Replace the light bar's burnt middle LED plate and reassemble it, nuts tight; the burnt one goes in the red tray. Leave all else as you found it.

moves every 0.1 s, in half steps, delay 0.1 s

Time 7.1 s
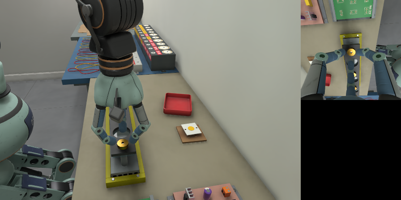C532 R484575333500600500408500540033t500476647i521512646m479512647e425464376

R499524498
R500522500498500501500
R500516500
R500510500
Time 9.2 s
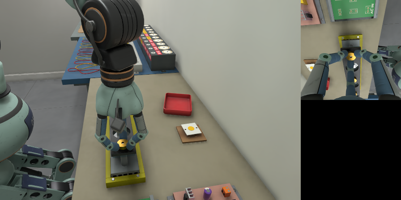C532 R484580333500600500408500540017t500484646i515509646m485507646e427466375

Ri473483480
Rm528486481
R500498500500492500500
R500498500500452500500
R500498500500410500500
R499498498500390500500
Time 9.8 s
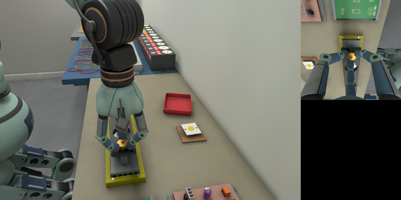C532 R484580333500600500401500516017t500484646i515509646m485507646e427466375

R499498498500388500500
R500498500498384501500
R500498500498394501500
R500498500500432500500i473482479m529487480
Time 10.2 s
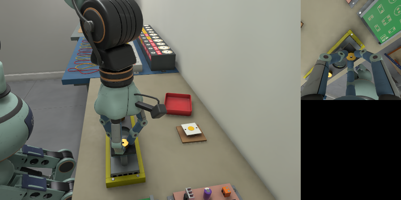C532 R484580333500600499423500436017t500484646i515509646m485508646e427466375

hold
hold
R502498499500500500500
R502498499500492500500t500521488i474482481m527487482
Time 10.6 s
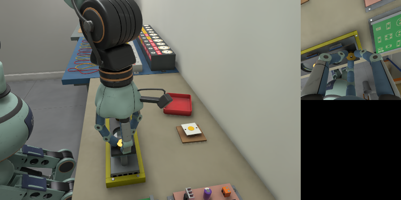C532 R484580333500600500436500423017t500484646i515509646m486508646e427466375

R500498500500454500500t500520490i476484483m525489484
R500498500498414501500t500518490i478484484m524490485
R500498500498396501500t500517491i479485485m522490486
R500498500500394500500i479486486m521491487
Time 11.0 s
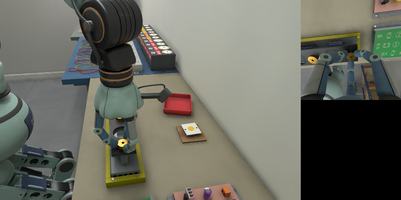C532 R484580333500600500466500406018t500484646i515509646m486508646e427466375

R500498500500392500500t500516492i480486487m520490488
R500498500498390501500i480487487m520491488
R500498500498390501500
R501498502500394500500t500515492
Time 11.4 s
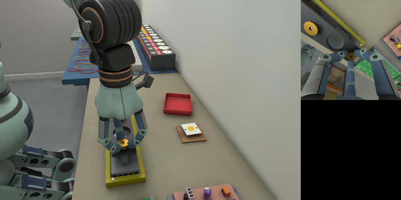C532 R484580333501600500545500411018t500484646i516509646m486509646e427466375

R501498502501394502500m519491489
R501498502498392501500t500515493
R501498502498390501500
R501498502500390500500
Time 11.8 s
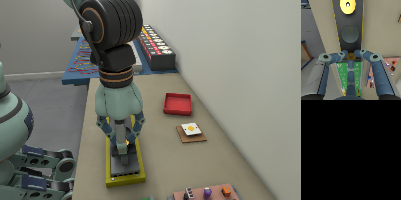C532 R484580333501600500598499481018t500484646i516509646m486509646e427466375

R499498503501390502500
R499498503498392501500
R499498503498392501500
R499498503500392500500
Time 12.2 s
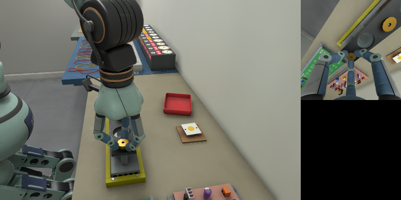C532 R484580333500600500581500559018t500483646i516509646m486509646e427466375

R499498503500394500500
R498498501498392501500
R498498501498392501500
R498498501500392500500t500511495i485490491m515493492
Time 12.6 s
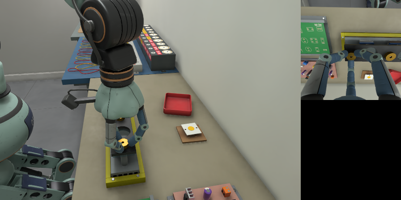C532 R484580333500600500522500598018t500483646i516509646m486509646e427466375

R498498501500392500500t500504499i495497498m505498498
R498498501498398501500t500499500i501500500m499501500
R498500501498436501500t500497500i503501500m497502500
R500500500t500495500i504502500m496502500
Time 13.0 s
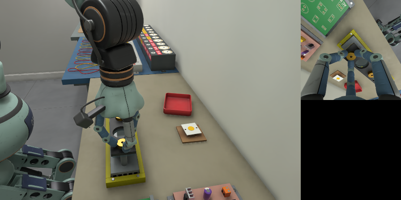C532 R484580333500600500441500581022t500482647i517510647m484509647e427466375

Rt500494500i506503500m495503500
Ri503502500
hold
hold
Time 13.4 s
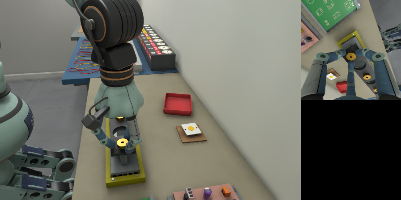C532 R484580333500600500438500578033t500476647i521512646m479512647e427466375

R500500500502548499500
R500500500502598499500
R500500500502618499500
R500500500502620499500
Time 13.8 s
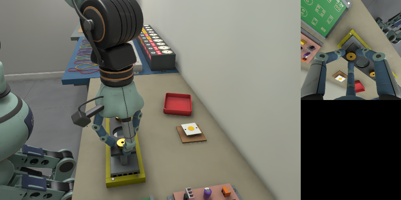C532 R484580333500600500480500598034t500475647i521512646m478513647e427466375

R500500500502620499500
R500500500500620500500
R500500500500618500500
R500500500502618499500
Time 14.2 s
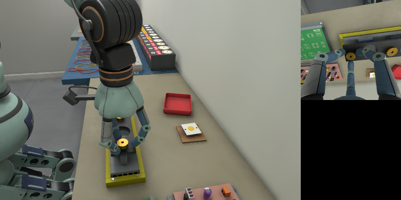C532 R484580333500600500564500577034t500475647i521512646m478513647e427466375

R500502500502618499500
R500502500502618499500
R500500500502620499500
R500500500502620499500
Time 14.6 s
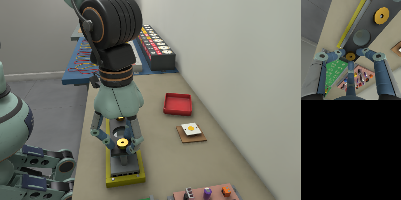C532 R484580333501600500600499498034t500475647i521512646m478513647e427466375

R500500500500618500500
R500500500500618500500
R500500500502616499500
R498500501502616499500
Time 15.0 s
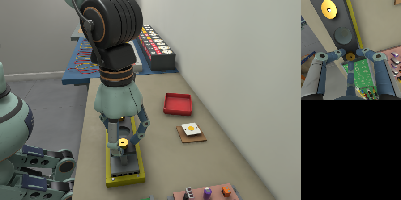C532 R484580333500600500562499421034t500475647i521512646m478513647e427466375

R498500501500618500500
R500500500500616500500
R502500499502618499500
R500500500502618499500
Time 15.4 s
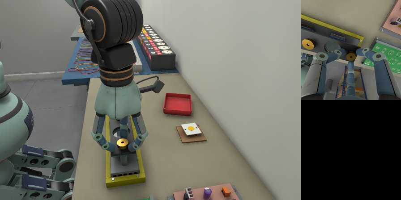C532 R484580333500600500488500401034t500475647i521512646m478513647e427466375

R500500500500618500500
R500500500500618500500
R500500500500616500500
R500500500500618500500t500506500i496498500m504497500
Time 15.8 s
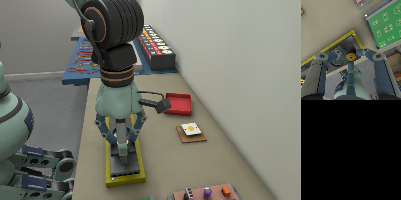C532 R484580333500600500410500456034t500475647i521512646m478513647e427466375

R500500500500620500500
R500500500500608500500t500506500i496498500m504498500
R500500500499570498500t500506500i496498500m505498500
R500500500500518500500t500501499i496498500m505498500
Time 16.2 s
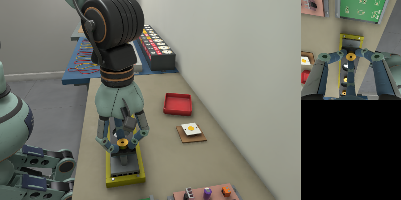C532 R484580333499600500404499530025t500480647i518510646m482510647e427466375

R498500501500454500500i498499500m505497500
R498500501500406500500t500505498i497498498m503498498
R500500500498384501500t500512496i490494495m510495495
R500502500498382501500t500517493i484490490m517492490
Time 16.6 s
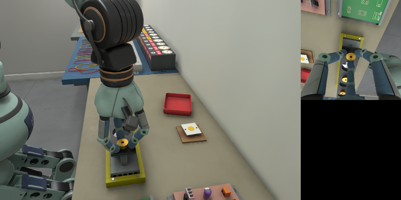C532 R484580333500600500400500505021t500481647i516510647m484508647e427466375

R499500498500382500500t500518492i482488489m519491489
R499500498500382500500t500516492m519491489
R499500498498384501500
R499498498498380501500i483487489m519492489
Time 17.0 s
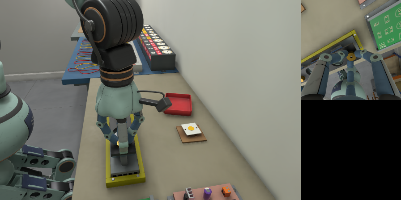C532 R484580334500600500441500419018t500484647i515510646m485507646e427466375

R501498497500380500500
R501500497500384500500
R501500497498382501500
R502498499498382501500
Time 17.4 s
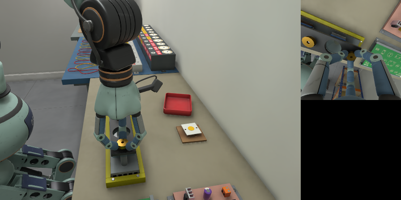C532 R484580333500600500526500403018t500484647i515510646m485507646e427466375

R502498499500380500500i483487489m519493489
R502500499500380500500
R502500499498380501500
R503498501498380501500
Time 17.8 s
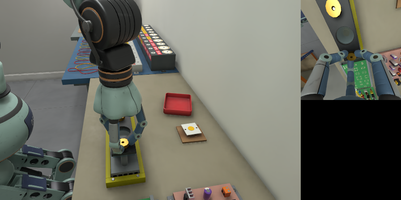C532 R484580333500600500592500461018t500484647i516510646m485508646e427466375

R501498502500382500500
R501500502500384500500
R501500502500382500500
R499498503498380501500i483486489m520493489
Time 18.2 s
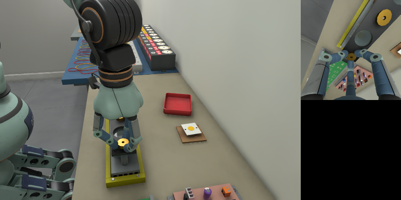C532 R484580333500600501589499546018t500484647i515509646m485508646e427466374

R499498503498380501500
R499500503500382500500
R499500503500382500500
R498498501498380501500t500512494i487489492m515495492
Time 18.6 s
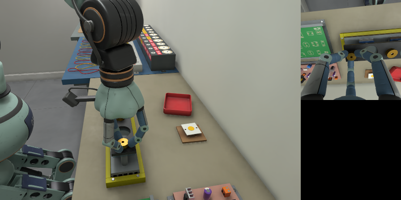C532 R484580333500600501519499598018t500484647i516509646m485508646e427466374

R498498501498382501500t500504499i495496498m505498498
R498500501500390500500t500499500i501500500m499500500
R498500501500434500500t500497500i502501500m497501500
R498500501500476500500t500495500i504502500m496503500
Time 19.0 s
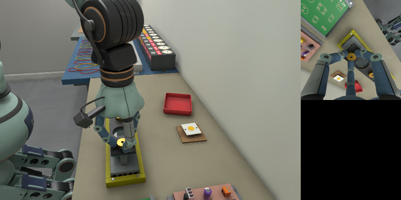C532 R484580333500600500446500584020t500483647i516510646m484508646e427466375

Rt500493499i506503500m495504500
Ri504502500
Rt500497500i502501500m498502500
hold
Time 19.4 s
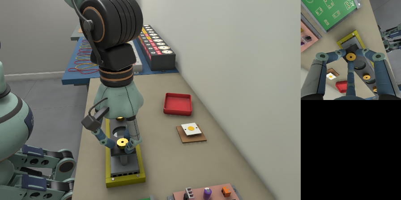C532 R484580333500600500437500578032t500476646i521512646m479512646e427466375

R500500500500508500500
R500500500500550500500
R500500500500594500500
R500500500500614500500
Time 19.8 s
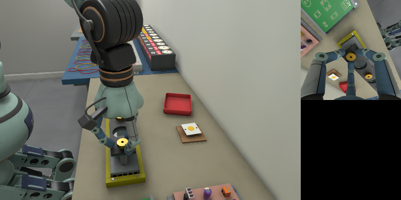C532 R484580333500600500459500591034t500475647i522512646m479512646e427466375

R500500500500618500500
R500500500502618499500
R500500500502620499500
R500500500502620499500
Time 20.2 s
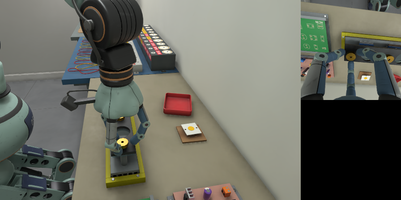C532 R484580333500600500545499589034t500475647i522512646m479512646e427466375

R500500500500620500500
R500500500500620500500
R500500500502618499500
R500500500502618499500
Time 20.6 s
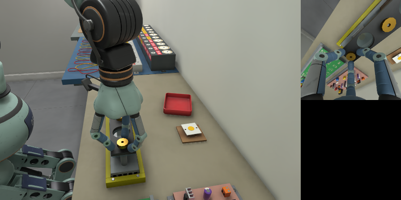C532 R484580333500600500595500531034t500475647i522513646m479512646e427466375

R500500500502620499500
R500500500502620499500
R500500500502620499500
R500500500500620500500
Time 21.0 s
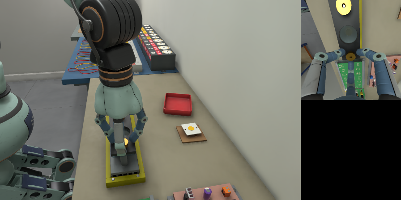C532 R484580333501600500578500437034t500475647i522513646m479512646e427466375

R500500500500618500500
R500500500502618499500
R500500500502620499500
R500500500500618500500
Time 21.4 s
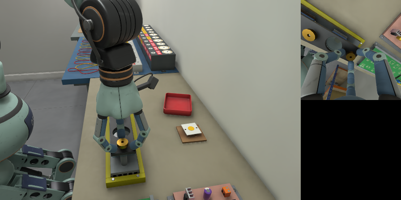C532 R484580333500600500499500400034t500475647i522512646m479512646e427466375

R500500500500618500500
R500500500500620500500
R500500500500620500500
R500500500499618498500
